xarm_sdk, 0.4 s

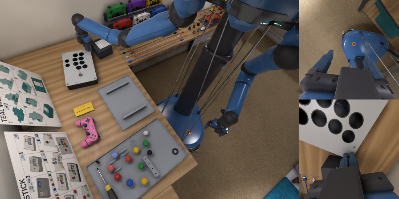R 101 -800 847, 0 0 -100, -12 -99 0, 8. L 180 216 710, 0 0 -100, 0 -100 0, 94. Base. Camera 709 -83 1734, -45 -15 -88, -45 89 8
right.set_servo_cartesian([101.3, -799.9, 846.7, 179.8, 0.1, -7.1])
right.set_gripper_position(71)
left.set_servo_cartesian([179.6, 216.0, 710.2, -180.0, 0.0, 0.0])
left.set_gripper_position(850)
base.move(0.0, 0.0, 0.0)

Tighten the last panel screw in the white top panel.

right.set_servo_cartesian([101.6, -799.4, 847.3, 179.8, 0.2, -57.5])
right.set_gripper_position(0)
left.set_servo_cartesian([179.7, 216.1, 710.1, -180.0, 0.0, 0.0])
base.move(0.1, 0.2, 0.0)
